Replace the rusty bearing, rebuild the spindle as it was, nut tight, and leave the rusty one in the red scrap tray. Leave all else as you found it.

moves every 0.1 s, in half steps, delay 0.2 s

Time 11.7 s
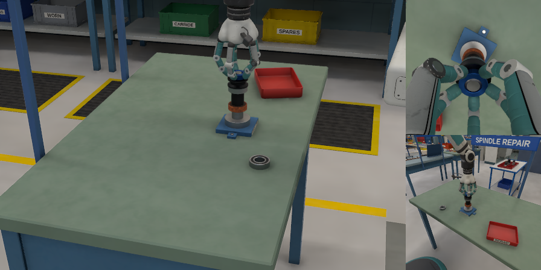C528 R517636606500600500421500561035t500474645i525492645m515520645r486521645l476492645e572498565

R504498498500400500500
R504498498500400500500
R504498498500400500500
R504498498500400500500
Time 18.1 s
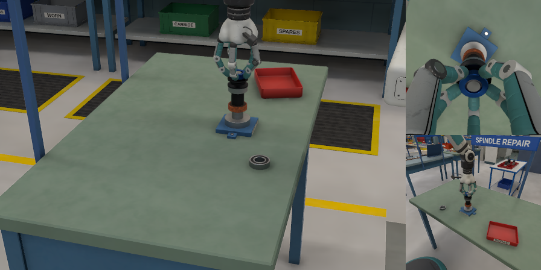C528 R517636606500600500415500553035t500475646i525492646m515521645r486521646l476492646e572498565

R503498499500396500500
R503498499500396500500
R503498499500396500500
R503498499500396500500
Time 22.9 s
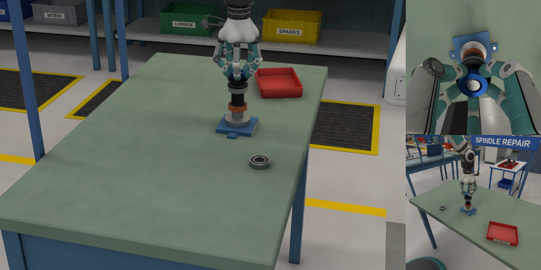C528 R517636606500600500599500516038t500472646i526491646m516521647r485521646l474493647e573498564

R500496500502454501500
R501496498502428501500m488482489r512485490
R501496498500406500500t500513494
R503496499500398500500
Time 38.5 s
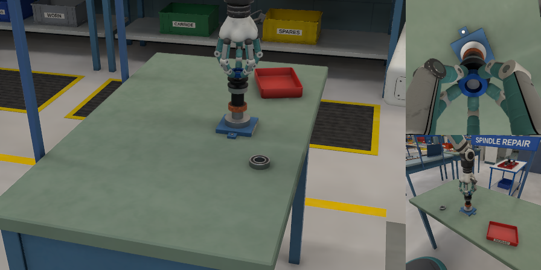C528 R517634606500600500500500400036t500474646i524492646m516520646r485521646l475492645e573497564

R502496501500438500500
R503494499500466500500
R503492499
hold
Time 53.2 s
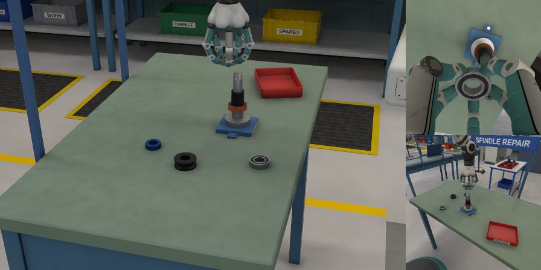C528 R510626606500600500559500419044t500470646i528490645m517525646r482524646l471491645e572497561

R417556487
R426570491l535509479
R440584493
R453592495
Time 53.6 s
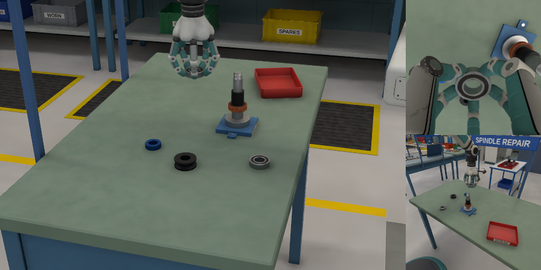C528 R486635603501600500559500419044t500470646i528490645m517525646r482524646l471491645e558512562

R469598496
R479598498
R491588499
R498572499
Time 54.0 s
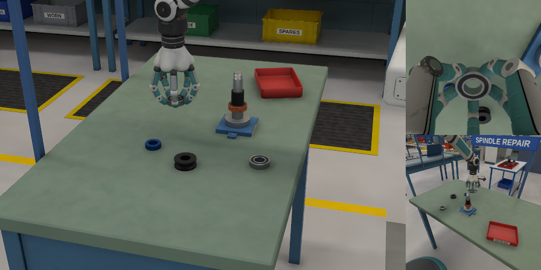C528 R474655601501600500559499420044t500470646i528490645m517525646r482524646l471491645e548532564

R502548501
R504530501t500521489i473510484m483475483r517475483l529507484
R504516501t500508496i489504495m493490495r507489495l512503495
R502506501t500499500i500500501m500500501r500500501l500500501
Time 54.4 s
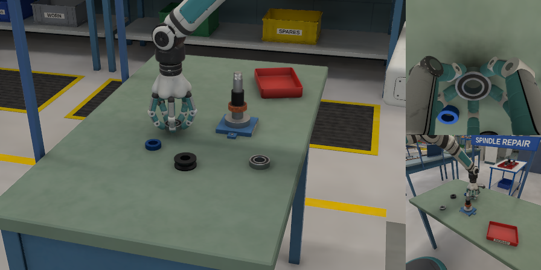C528 R473672601500600500559500419044t500470646i528490645m517525646r482524646l471491645e544545565

Ri501500500m500501500r500501500l499500500
hold
Rt500500499i500500499m500500499r500500499l500500499
Rt500498499i502500499m501502499r499501499l499500499
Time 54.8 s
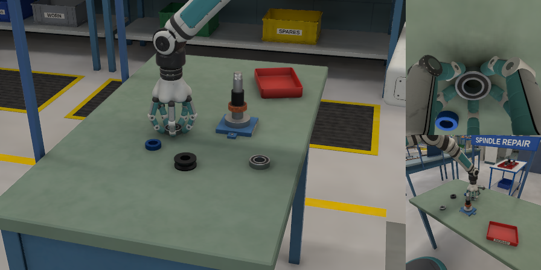C528 R473674601500600500559500419048t500468646i530490646m519526647r481526647l469490646e544547566

Rt500493500i506498500m504505500r496506500l494498500
Rt500492500i509498500m505506500r495507500l492497500
Rt500495501i506498501l494498501
R503496499m503504501r497504501l498499501
R503484499i501500501m502502501r498503501
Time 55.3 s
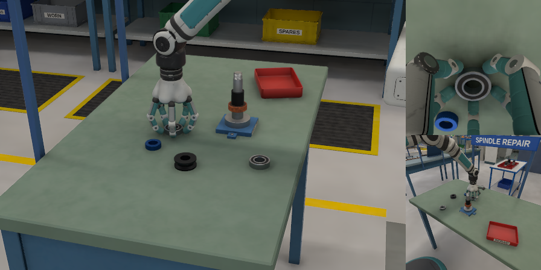C528 R473674601500600500559500419055t500464646i533489646m520529646r479529646l466489646e544547566

R503468499r500500501
R504442501m500499500
R507418500t500501500i499500500m499499500l502500500
R515402503t500504500i495501500m497496500r503496500l505501500
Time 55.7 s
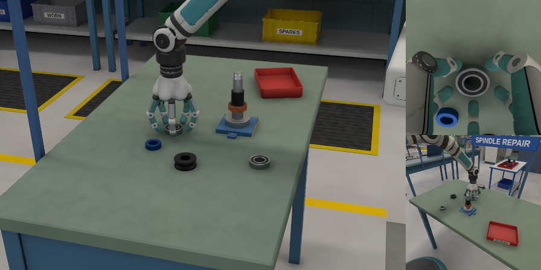C528 R473671601500600500559500419066t500460646i538487647m524533647r476534647l462488647e544544565

R527398504t500504500i495502500m497496500r504495499
R539400507t500504500i495502500m497496500r504495499l505502500
R550406508t500502500i499501500r501498500l501501500
R565416508t500506498i491503497m494492497r505492497l509503497
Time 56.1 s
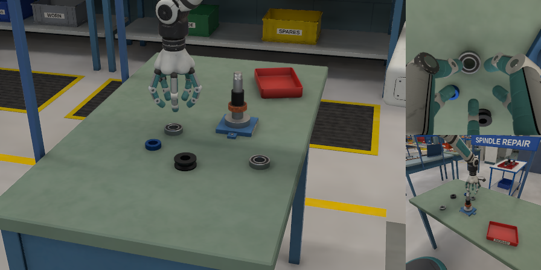C528 R475654601499600500559501420061t500463646i536488647m523531647r477532647l464488647e549527564

R574424509t500501500i499500500m499499500r500499500l501500500
R586438512t500502500i497501499m498497499r502497499l503501499
R596454512t500509497i487504495m492489495r508489495l513504495
R603476512t500499500i501500500m500500501r500501500l499500500
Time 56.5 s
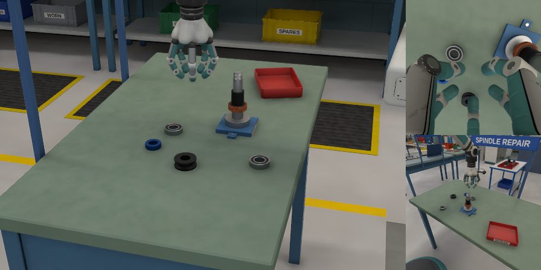C528 R487634602499600500559501419048t500468645i530490646m519526646r481525645l470490646e561508562

R600498512t500498501i503499502m502503502r498503502l496499502
R577534511
R549564506
R522580503
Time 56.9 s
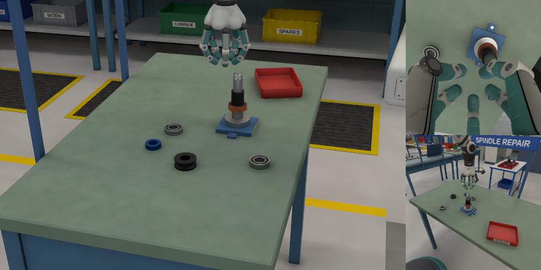C528 R511627605499600500559501419043t500469645i527491645m517523646r483523645l473491645e573496561

R507580500
R503566499
R503548499t500501500i498500500m499498500r501499500l502500500
R503528499t500504500i495502500m497496500r503496500l505502500
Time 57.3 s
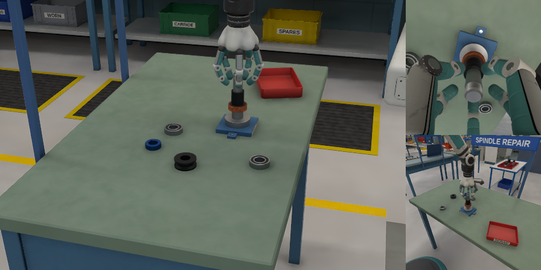C528 R517643606500600500559500420049t500467646i530490647m519526647r481526647l469490647e570502567

R503514499t500508500i492503500m495493500r505493500l508503500
R501506498t500510500i495502500m497495500r503496500l505502500
Rt500505500i495502500m497495500r503496500l506502500
Rt500504500i496501500m497496500r503496500l505501500
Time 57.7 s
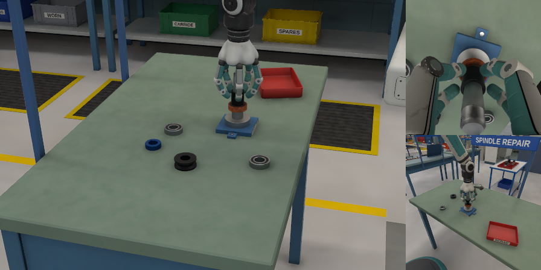C528 R517651606500600500559500419041t500471646i526492647m517523647r483523647l473491647e567507569

Rt500505498i491503496m494492496r506492496l509503496
R503496499t500513493i481506489m487483488r512484489l519506489
R503484499t500518489i474508483m483477482r516478483l526508483
R502466501t500516490i477508485m485480485r514481486l523507485
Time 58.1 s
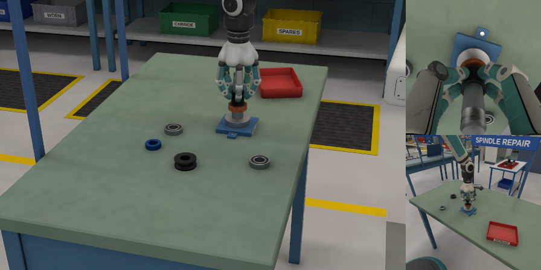C528 R517651606500600500559500419031t500477647i522493647m514519648r486519647l477493647e566507569

R503446499t500518489i475509483m484479483r515480484l526508483
R503428499t500521487i471510480m482475479r518476480l530509479
R503420499t500522486i469511478m481473477r519474478l532509477
R500420500i469511477
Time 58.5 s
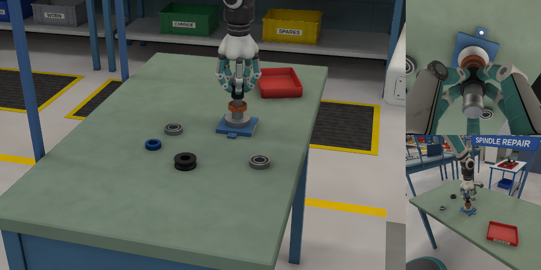C528 R517645606500600500559500419028t500478645i520493646m513518646r487518646l479493646e569503567

R491424492
R477430480r519474478
R453456459m481473477
R432486440
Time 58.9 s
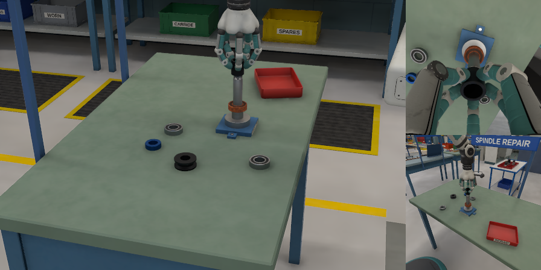C528 R516628606500600500559500419028t500478645i520493645m513518646r487518645l479494646e576494562

R424518434
R426538438
R437558443
R446572451
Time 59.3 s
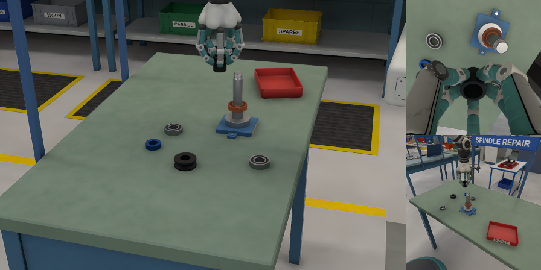C528 R503624594500600500559500419028t500478645i520493645m513518646r487518645l479494646e571495556

R458584462
R467592470
R477598480l533508477
R487598487
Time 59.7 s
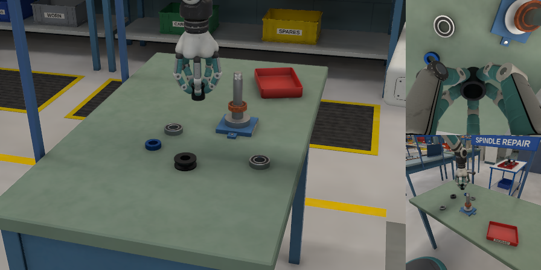C528 R490640583500600500559500419028t500478645i520493645m513518646r487518645l479494646e558507554

R496586495
R501568498
R503546499
R503530499t500518489i475509483m484477482r516478483l527507482
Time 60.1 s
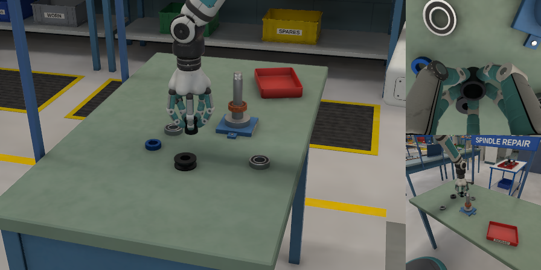C528 R486661579500600500559500419028t500478645i520493645m513518646r487517645l479493646e548522555

R502514501t500507497i490504495m493490495r507491495l511503495
R502506501t500499500i500500501m500500501r500500501l500500501
Ri501500500m500501500r500501500l499500500
Rm500500499r500501499
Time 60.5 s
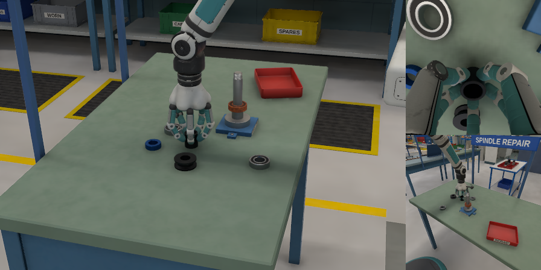C528 R485670579500600500559500419028t500478645i521493646m513518646r487518646l478493646e546528556

R504500501t500500499i500500499m500500499r500500499l500500499
Rt500498499i502500499m501502499r499502499l499499499
Rt500493500i507498500m505506500r496506500l493498500
Rt500488501i512496500m507510500r493510500l488496500
Rt500487501i513496501m508511500r492511501l487496500
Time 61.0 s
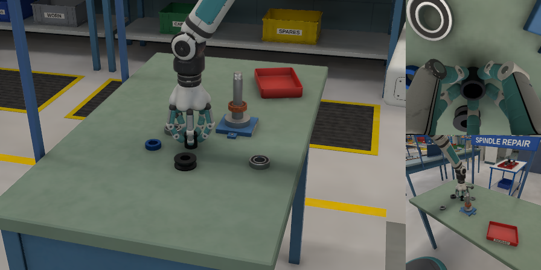C528 R485670579500600500559500419033t500475645i523492646m514520646r485520646l476492646e546528556

Rt500491501i510497501m506508500
Rl495498500
R502496501
R502482501
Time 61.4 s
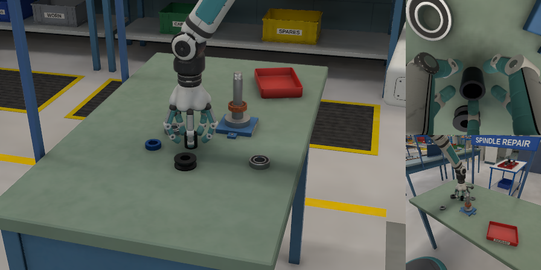C528 R485670579500600500559500419059t500462646i535488646m522530646r478530646l464489646e546528556

R502462501
R506436502
R509414504
R517402514
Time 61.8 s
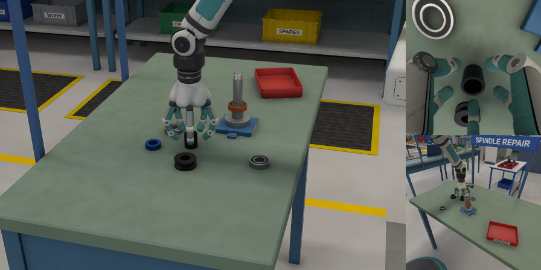C528 R485667579500600500559500419063t500461647i537488647m524532646r477532646l462488646e547525556

R526398522
R538402533
R548410540
R560424550
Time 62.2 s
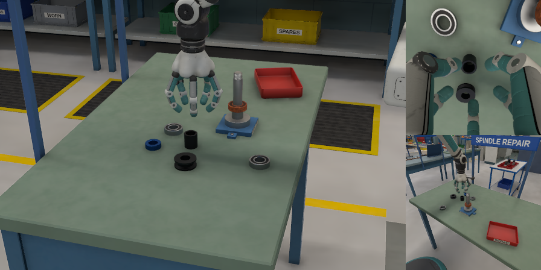C528 R488648581499600500559501419063t500461647i537488647m524532646r477532646l462488646e555510554

R570438557
R577458564
R579480566
R571518560
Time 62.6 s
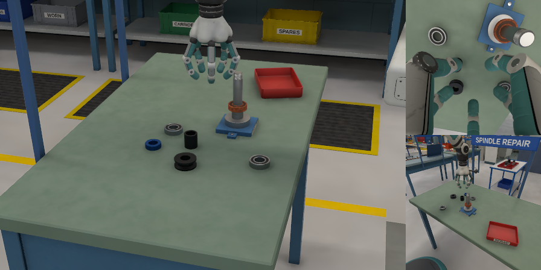C528 R501629593499600500559500419063t500461647i537488647m524532646r477532646l462488646e568497556

R555550547
R531574526
R510584507
R503588499
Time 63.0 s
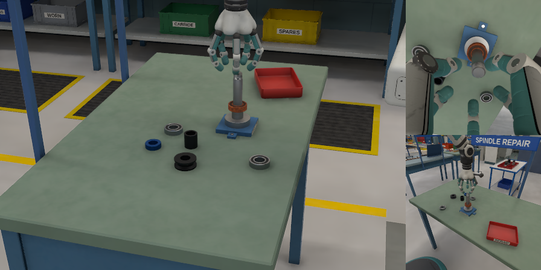C528 R516632605500600499559500419063t500461647i537488647m524532646r477532646l462488646e574496563

R501584498
R503568499
R503548499
R503528499
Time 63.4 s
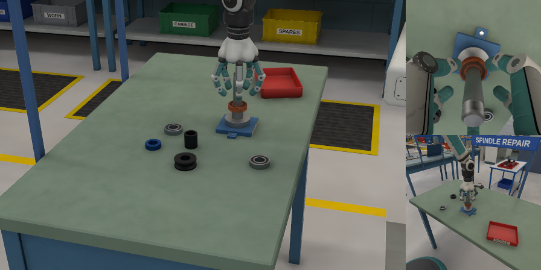C528 R517651606500600500559500419063t500461647i538488647m524532646r477532646l462488646e566507569

R501512498t500502500i498501500m499499500r501499500l501500500
R501504498t500505500i495502500m497497500r503496500l504501500
Rt500508500m495494500r505493500l507502500
Rt500505500i495502500m494492500r503496500l510503500
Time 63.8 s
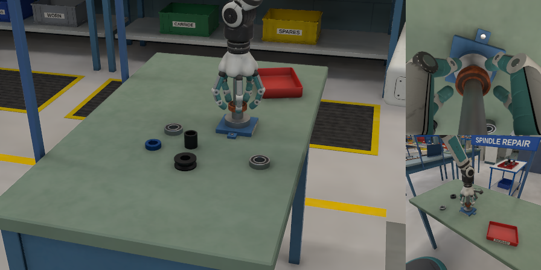C528 R517659607500600500559500419063t500461647i537488647m524532646r477532646l462488646e564512571

R503502499t500505500i495502500m498497500r503496500l504501500
Rt500504500i495501500r503497500l504502500
Rt500507497i490503496m494492496r506491496l509503496
R503500499t500520490i474508485m483476485r517477485l527509485
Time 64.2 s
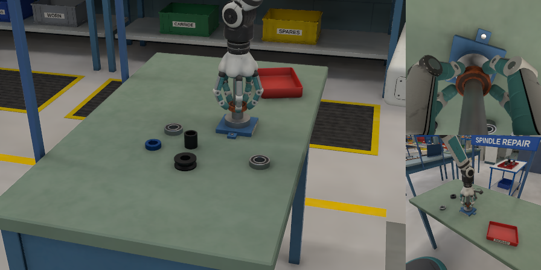C528 R517659606500600500559500419049t500468647i532490647m519527647r480527647l469490647e564512571

R503492499t500529482i462512473m475466473r524467472l539512473
R503480499t500527485i465511477m478469477r522469476l536511477
R503470499t500526485i467512478r522470477
R503462499
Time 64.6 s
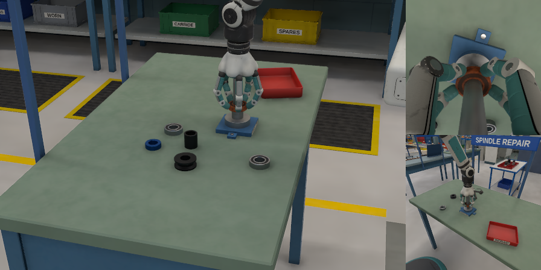C528 R517659606500600500559500419044t500470646i528491645m518525645r482524646l471491645e564512571

R501450498
R501430498500502500500
R503420499500506500500
R503422499500512500500
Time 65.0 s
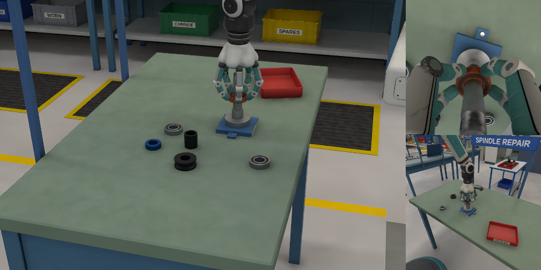C528 R517650606500600500559500419044t500471646i528491645m518525645r482525646l471491645e566507569

R503422499500520500500
R504422505500524500500
R518434531498524499500
R532450560498524499500
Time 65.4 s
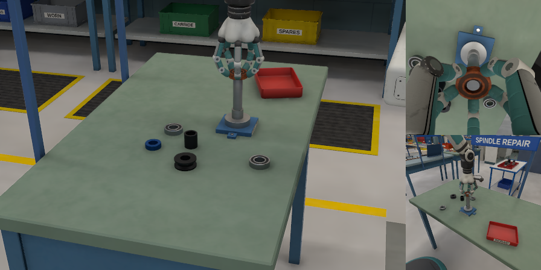C528 R517635606499600500551501414044t500471646i528491645m518525645r482525646l471491645e573498564

R542476584500524500500
R545494594500526500500
R549504596500526500500
R549506596501524498500i467513478r521470477l535509478
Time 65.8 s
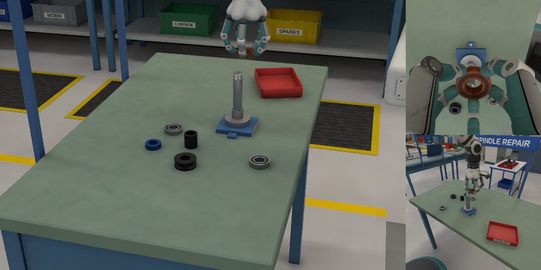C528 R524625621500600500532500405044t500471645i528491645m518525645r482525646l471491645e579494566

R550512594501524498500
R549518591502524501500
R548524590502524501500
R544530588501524498500
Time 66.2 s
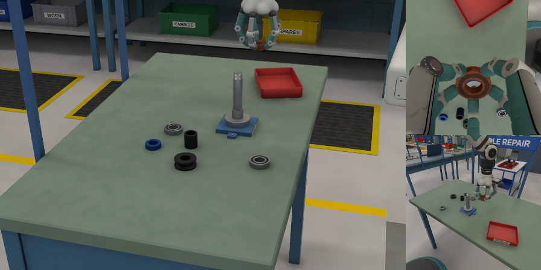C528 R533627640500600500515500401044t500471645i528491645m518525645r482524646l471491645e583500577

R544540585501524498500
R542548581502526501500
R539556575502526501500
R534564567502524501500
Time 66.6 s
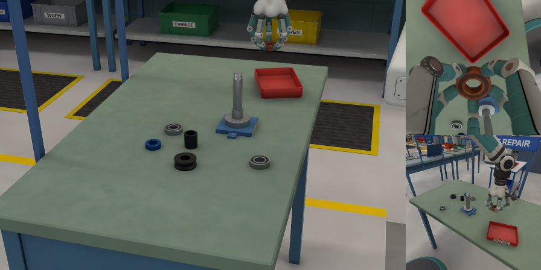C528 R544636662500600499494499400044t500471645i528491645m517525645r482524646l471491645e585511590

R527566550503520499500
R521560533503514499500
R509542518502508501500
R504524508
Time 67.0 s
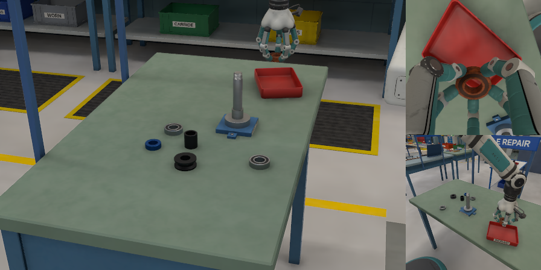C528 R551650676500600500477500403044t500471645i528491645m517525645r482524646l471491645e587527600

R504510501
hold
hold
R499496497i468514478m480469477
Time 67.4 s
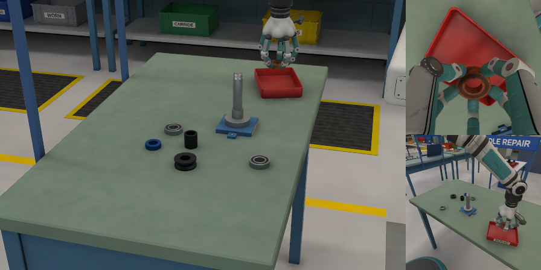C528 R552656678500600500475500403044t500471645i528491645m517525645r482524646l471491645e587533603

hold
hold
R501496496
hold
hold
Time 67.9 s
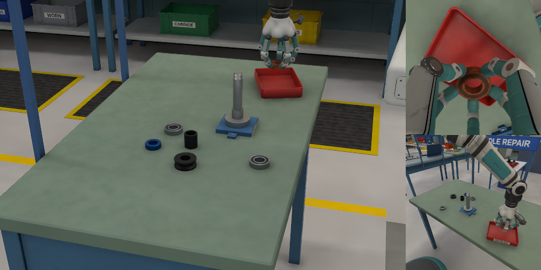C528 R552656678500600500475500403044t500471645i528491645m518525645r482524646l471491645e587533603

R499496497
hold
hold
R501508496t500523487i471513482m482472481r519473480l532507481
R499520494t500520489i475512485m484474484r518475483l529506484
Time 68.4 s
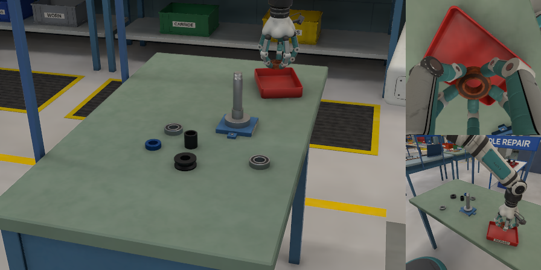C528 R552656678500600500475500403044t500471645i528491645m518525645r482524646l471491645e587533603

R497540493t500519491i477511487m486476486r516477485l527506486
R499554494t500517491i478510488m487478487r515479486l525506487
R501554496t500517492i480510489m487479488r515480487l524505488
R501542498t500516493m487480489r514481488l523505489
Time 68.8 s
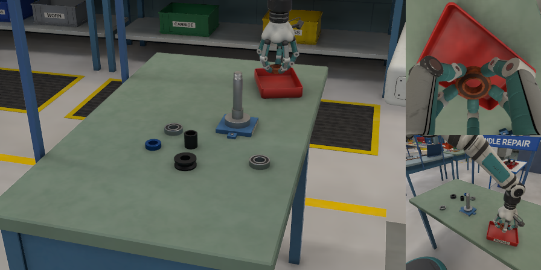C528 R551661677500600500475500403045t500470645i528491646m518525646r482524646l471490645e586537604

R501526498i481510490m488480489r514481489l522505490
R501514498t500512495i486507493m491485493r511486492l517504493
R501506496t500504498i495503498m497495498r504495498l506501498
R501502496t500500499i500501500m500501500r500501500l500500499
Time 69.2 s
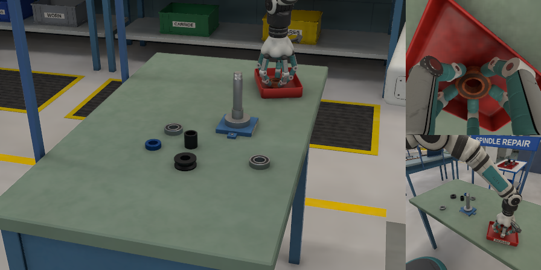C528 R551671677500600500475500403045t500470646i529491646m518525646r482524646l471490646e585544605

Rt500499500i501500500l499500500
Rm500501500r499500500
Rt500499500r500500499
Rt500498500i502500500m502502500r499502500l498499500
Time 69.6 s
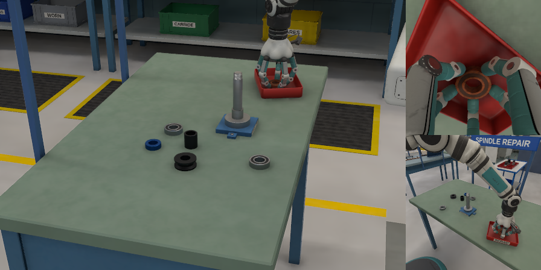C528 R551672677500600500475500403049t500468646i531490646m519527646r481526646l469490646e585545606

Rt500497500i503500500r499502500
R501496498t500498500r499502500
R501482498i502499500
R501466498t500499500i502499500r499502500l498500500
R502446497m501501500
